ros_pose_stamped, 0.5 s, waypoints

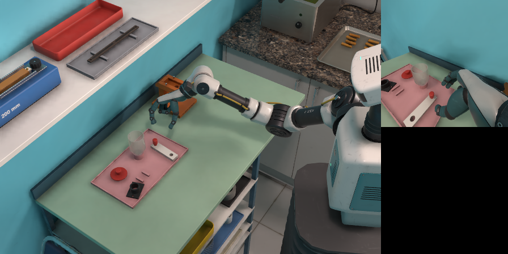R 614 -344 1003, 17 52 -84, 97 -23 6, 51, tips 15 15 124, 24 80 125, 6 81 125, -10 40 66, -21 39 59. Base. Camera 333 899 2244, 10 -70 -71, -99 -12 -2
pose: {position: {x: 0.6143, y: -0.3442, z: 1.0028}, orientation: {x: -0.747, y: -0.601, z: -0.238, w: 0.155}}
gripper: {position: 0.0507}
thumb: {thumb_x: 0.0151, thumb_y: 0.0145, thumb_z: 0.1243}
index: {index_x: 0.0236, index_y: 0.0799, index_z: 0.1252}
middle: {middle_x: 0.0060, middle_y: 0.0806, middle_z: 0.1252}
ring: {ring_x: -0.0097, ring_y: 0.0400, ring_z: 0.0655}
little: {little_x: -0.0211, little_y: 0.0392, little_z: 0.0592}
base: {forward: 0.0000, left: 0.0000, turn_left: 0.000}

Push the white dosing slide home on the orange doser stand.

pose: {position: {x: 0.6357, y: -0.3386, z: 1.0003}, orientation: {x: -0.741, y: -0.613, z: -0.212, w: 0.172}}
gripper: {position: 0.0548}
thumb: {thumb_x: 0.0151, thumb_y: 0.0117, thumb_z: 0.1245}
index: {index_x: 0.0238, index_y: 0.0818, index_z: 0.1255}
middle: {middle_x: 0.0060, middle_y: 0.0824, middle_z: 0.1255}
ring: {ring_x: -0.0098, ring_y: 0.0400, ring_z: 0.0667}
little: {little_x: -0.0213, little_y: 0.0392, little_z: 0.0602}
base: {forward: 0.0000, left: -0.0001, turn_left: 0.000}
